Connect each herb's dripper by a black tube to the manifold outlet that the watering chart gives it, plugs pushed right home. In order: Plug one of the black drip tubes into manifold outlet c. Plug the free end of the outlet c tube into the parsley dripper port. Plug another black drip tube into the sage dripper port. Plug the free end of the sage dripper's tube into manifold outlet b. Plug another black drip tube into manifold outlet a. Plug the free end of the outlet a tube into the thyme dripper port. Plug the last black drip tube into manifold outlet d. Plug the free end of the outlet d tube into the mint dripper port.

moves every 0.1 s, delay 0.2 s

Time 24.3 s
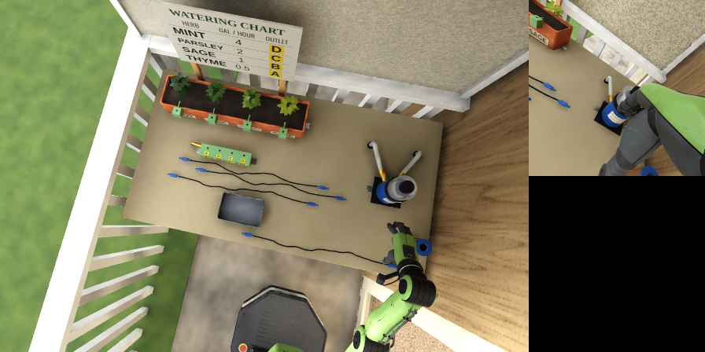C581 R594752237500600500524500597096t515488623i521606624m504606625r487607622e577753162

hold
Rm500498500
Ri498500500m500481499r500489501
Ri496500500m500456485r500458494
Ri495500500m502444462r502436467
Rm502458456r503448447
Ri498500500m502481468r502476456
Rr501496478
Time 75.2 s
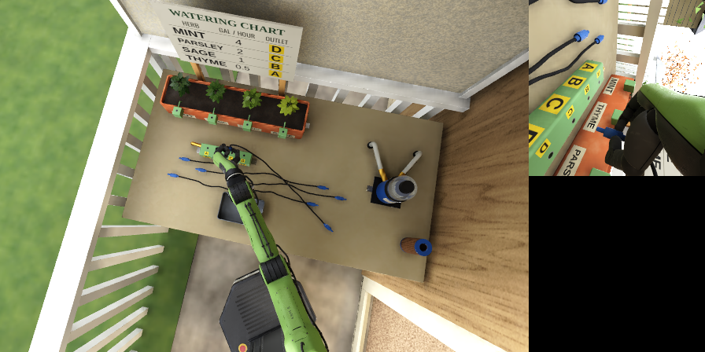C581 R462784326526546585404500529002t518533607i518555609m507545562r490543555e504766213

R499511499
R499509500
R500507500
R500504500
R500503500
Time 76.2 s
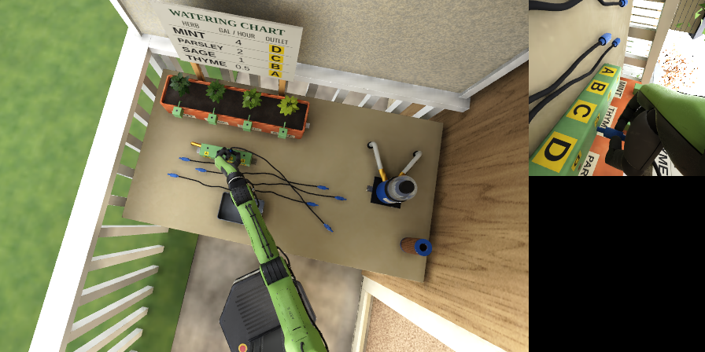C581 R462793325525543587404500528002t518533607i518555609m507545562r490543555e504767212

R502506499i503487492
Rt498506496i503486490
Rt499508495i504484489
R502504500t499510494i504483487
Rt499511493i504481486
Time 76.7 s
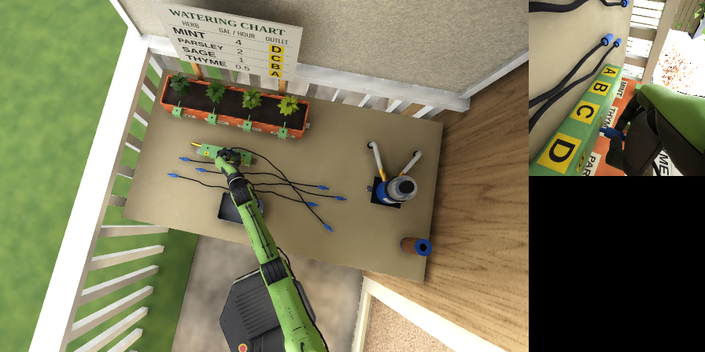C581 R462793325525543587404499528002t518533607i519555609m507545562r490543555e504767212

Rt500515491i505479483
R502506499t500516490i505478482
R503508499
R503510499
R504510500
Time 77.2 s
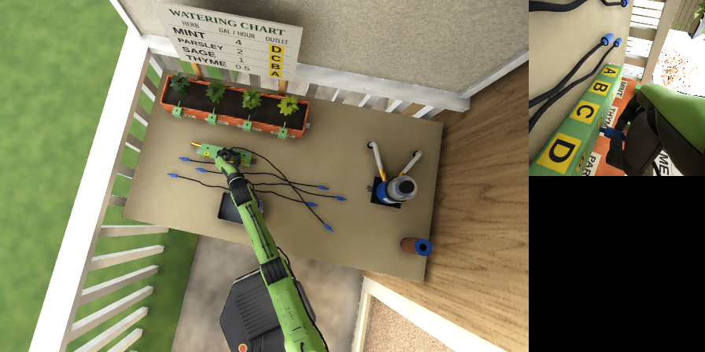C581 R462794325525543587404499528002t517533607i519555609m507545562r490543555e504767212

R504512499499500499500
R504513499
R504515499
R505516499
hold
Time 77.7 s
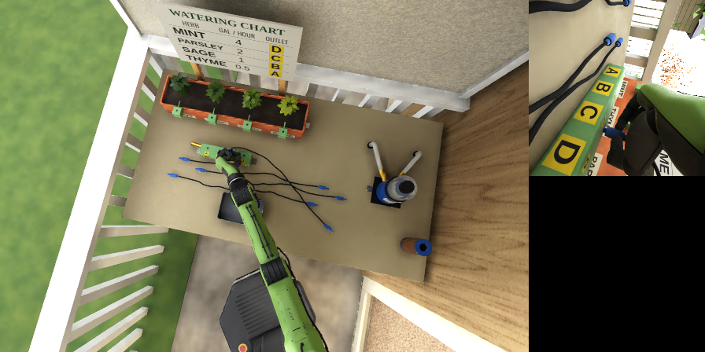C581 R462795325525542587404498528002t517534606i519556609m507545562r490543555e504767212

hold
hold
R504515497
R504516496
R504517496
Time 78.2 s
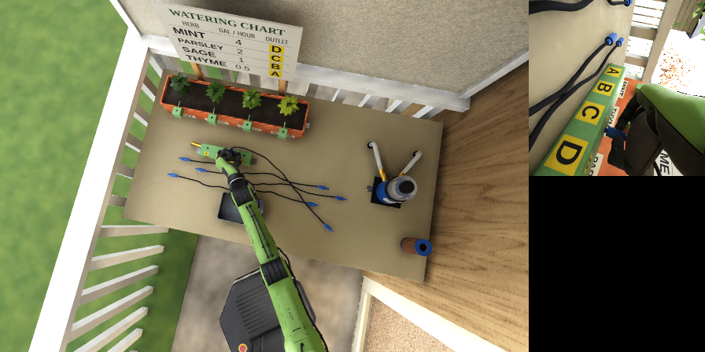C581 R462795325525542588404498528001t516534606i518556609m507545562r490543555e504767212

R504517496t504517489i505478483
hold
hold
hold
R502509498t502509495i502487493
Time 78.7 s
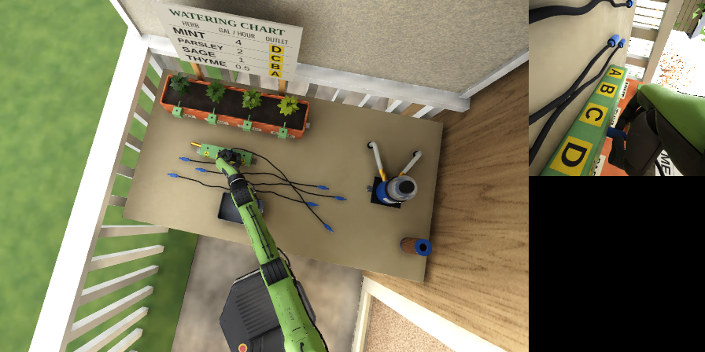C581 R462796325525542588404498528001t515535606i518557610m507545562r490543555e505768212

R500504500t500499500i500499500
R500502500t499498500i498501500
R499500500t499497500i494502498
R498498501t500496501i498503499
Rt500492500i498509498m500499503r500499503
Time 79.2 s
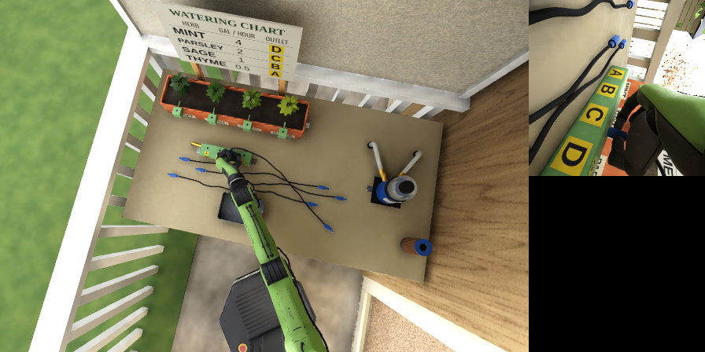C581 R462797325525543587404500528004t515533606i518559610m507545562r490543555e504767212

R498498498500500500500t501490500i499511499m500499507r500498506
R498498496499500500500t501494500i499508499m500499509r500497507
R498497493498500500500t502499500i500503499r500498506
R498496489496500500500i500500499m500500505r500499505
R495493481496499500500t501502500
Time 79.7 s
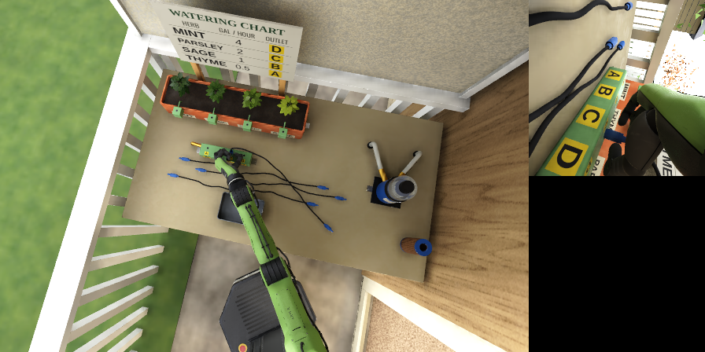C581 R461795324525544586404500527018t516523606i517569608m507543571r490540562e504768211

R492489475498498500500
R490485467501497501500
R491481463503497503500m500500501
R499483466498500505500
R508486472492503507500r500500501
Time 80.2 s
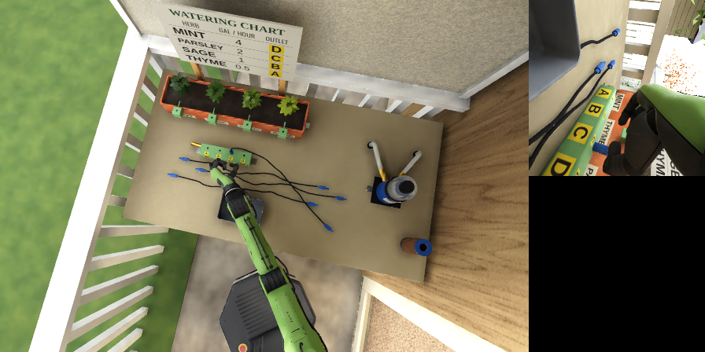C581 R457789309520546586403498523016t517525606i517569608m507543574r490540565e503777200

R519490476487507508500
R528495476485509507500
R537498476484511505500
R543502476484512504500
R547503477485513502500
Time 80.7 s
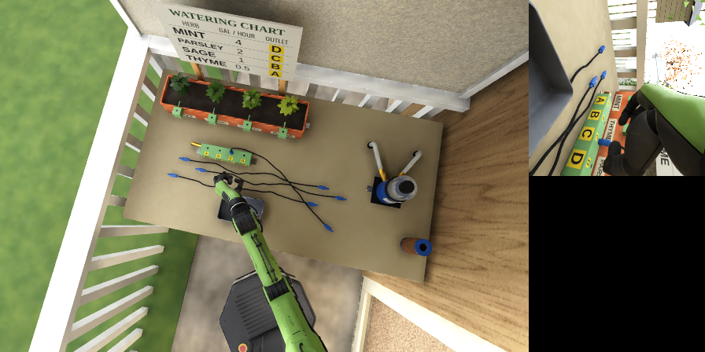C581 R468785294522566572407493535016t517526606i517569608m507543574r490540566e509782194

R548504478486514500500
R549505480487515499500
R548505481487516499500
R545506483488516499500
R541505485489517499500
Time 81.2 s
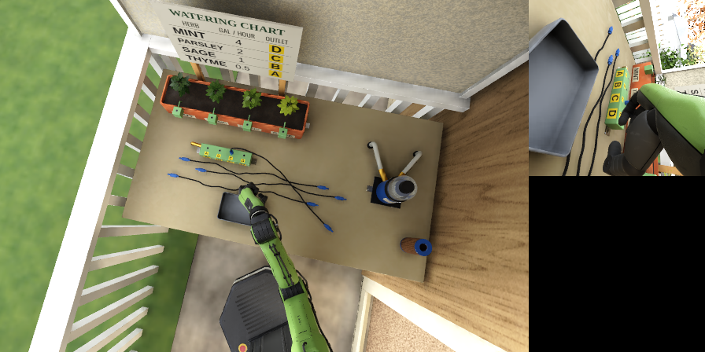C581 R492788281537581546418504558016t517526606i517569608m507543574r490540566e524785193

R538505486489517499500
R533504488490517500500
R526503491492515500500
R518501493494511500500
R510500496497506500500
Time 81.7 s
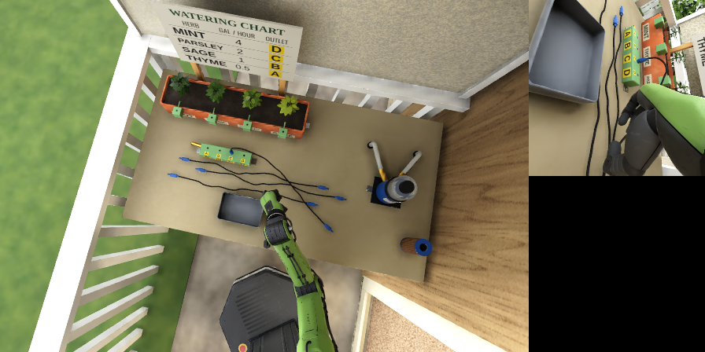C581 R511790273546587519438516577016t517526606i517569608m507543574r490540566e535784196

hold
hold
hold
R500498500
R500494500e500493501
R500487500e500486500
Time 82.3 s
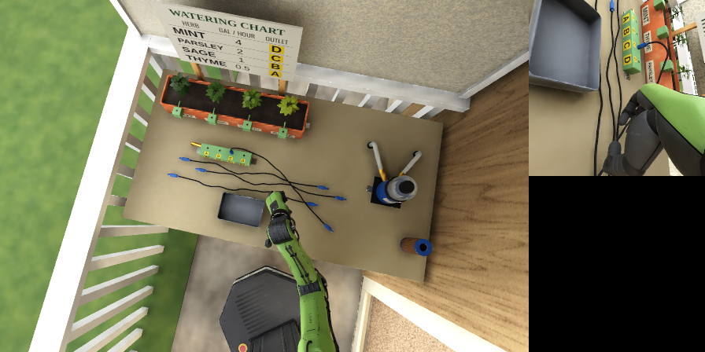C581 R513790272547587514443518580016t517526606i517569608m507543574r490540566e537783196

R500481500e500480500
R500476500e499478502
R500473500e498477504
R500476500e499478502
R500478500e500478501
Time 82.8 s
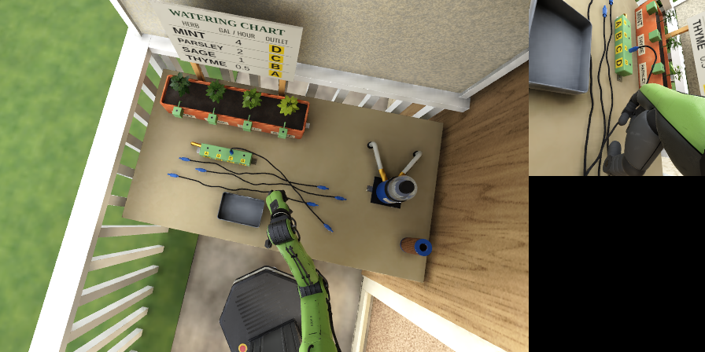C581 R513780272547587514443518580016t517526606i517569608m507543574r490540566e536773197

R500479500e500478500
R500478500e500478500
R500478500e500478501
R500478500e500478501
R500478500e500478501
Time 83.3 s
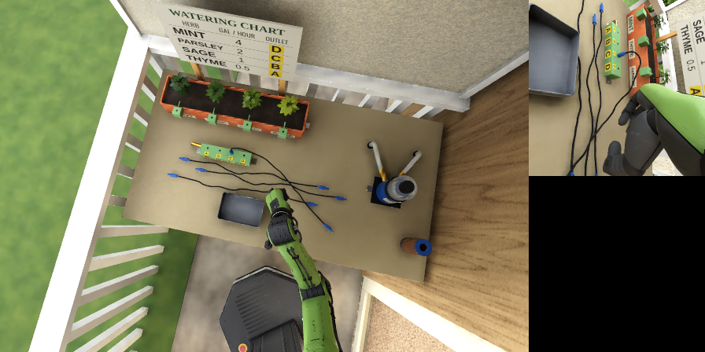C581 R513768272547587514443518580016t517526606i517569608m507543574r490540566e536762197

R500479500e500479500
R500480500e500479500
R500481500e500479500
R500483499e501480498
R500488499e501484497
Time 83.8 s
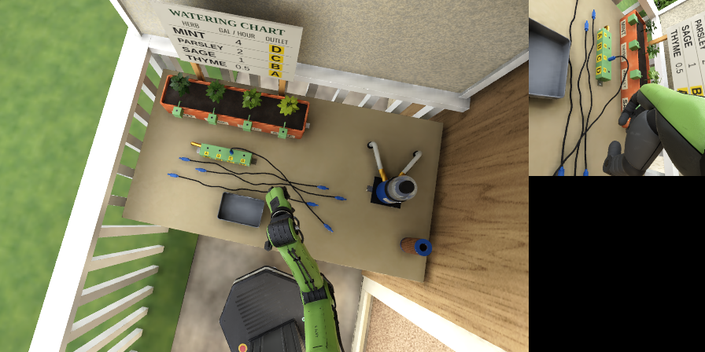C581 R513757272547587514443518580016t517526606i517569608m507543574r490540566e536750197

hold
hold
hold
R500499501
hold
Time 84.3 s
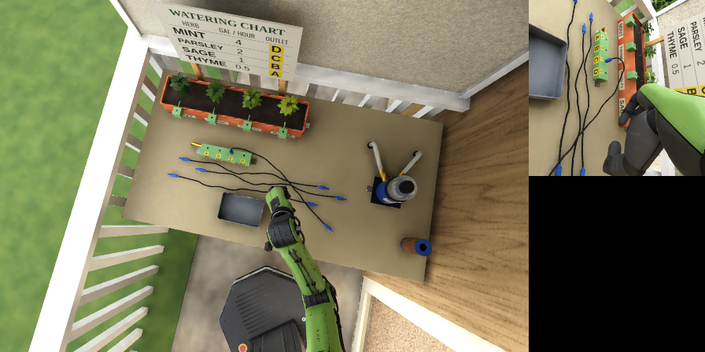C581 R513754272547587514443518580016t517526606i517569608m507543574r490540566e537747196

B500500501
B500500507
B500500518
B500500531
R498500500 B500500542
B500500552
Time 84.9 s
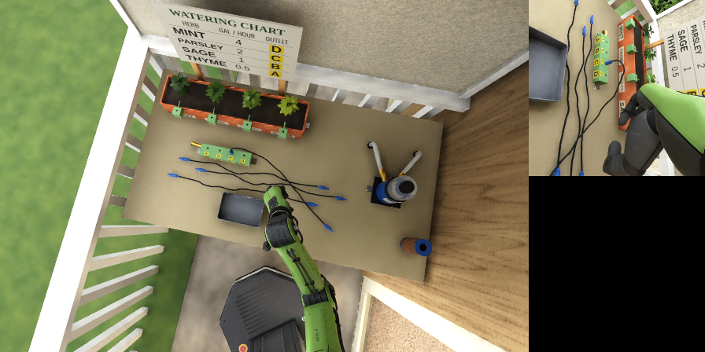C581 R508754273547587516440518578016t517526606i517569608m507543574r490540566e533746198

B500500560
B500500568
R499499500 B500500574
B500500578
B500500580
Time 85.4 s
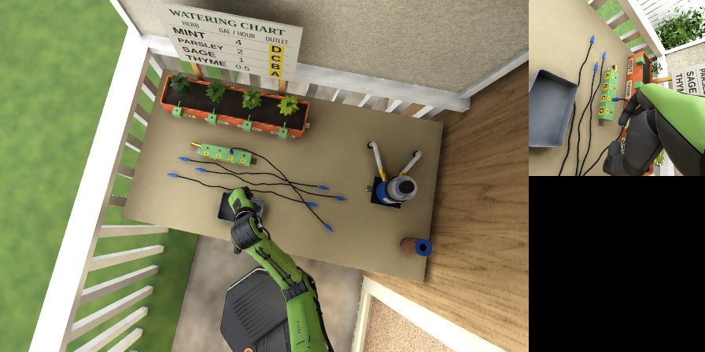C581 R476754272542587525425518563016t517526606i517569608m507543574r490540566e515746204

B500500580
B500500579
B500500576
B500500571
B500500563
